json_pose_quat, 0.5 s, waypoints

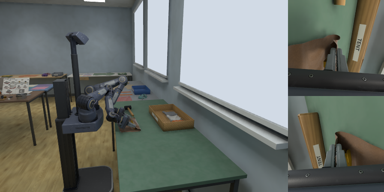R 448 -165 45, 88 0 -47, -47 0 -88, 2. L 431 76 41, 88 1 -47, 47 0 88, 2. Base. Camera 260 -1587 688, 19 95 -25, 98 -19 0
{"right": {"position": [0.448, -0.165, 0.045], "rotation": [0.366, -0.607, 0.604, -0.364], "gripper": 0.002}, "left": {"position": [0.431, 0.076, 0.041], "rotation": [0.360, 0.606, 0.607, 0.368], "gripper": 0.002}, "base": [0.000, 0.000, 0.000]}

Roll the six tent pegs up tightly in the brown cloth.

{"right": {"position": [0.446, -0.165, 0.042], "rotation": [0.369, -0.606, 0.601, -0.368]}, "left": {"position": [0.429, 0.075, 0.039], "rotation": [0.366, 0.602, 0.605, 0.371], "gripper": 0.004}}
